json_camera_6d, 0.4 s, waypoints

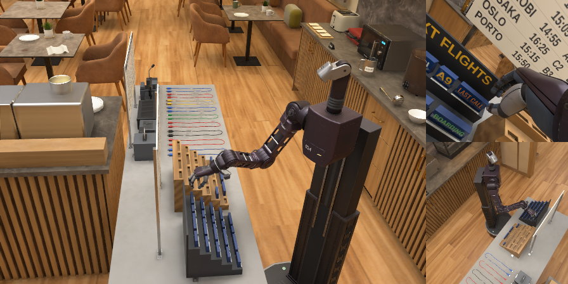R -76 200 1779, -34 81 47, -93 -22 -29, 20, tips 12 23 105, 20 56 106, 5 56 105, -8 34 54, -18 33 48. Base. Camera 1379, 4 -84 -54
{"arm": {"position": [-0.076, 0.200, 1.779], "rotation": [0.134, 0.542, -0.829, -0.930, -0.220, -0.294], "gripper": 0.020, "thumb": [0.012, 0.023, 0.105], "index": [0.020, 0.056, 0.106], "middle": [0.005, 0.056, 0.105], "ring": [-0.008, 0.034, 0.054], "little": [-0.018, 0.033, 0.048]}, "base": [0.000, 0.000, 0.000]}

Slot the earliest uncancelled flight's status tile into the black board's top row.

{"arm": {"position": [-0.068, 0.144, 1.851], "rotation": [0.135, 0.543, -0.829, -0.931, -0.218, -0.294], "gripper": 0.021, "thumb": [0.012, 0.023, 0.105], "index": [0.020, 0.056, 0.106], "middle": [0.005, 0.056, 0.105], "ring": [-0.008, 0.034, 0.055], "little": [-0.018, 0.033, 0.049]}, "base": [0.000, 0.000, 0.000]}
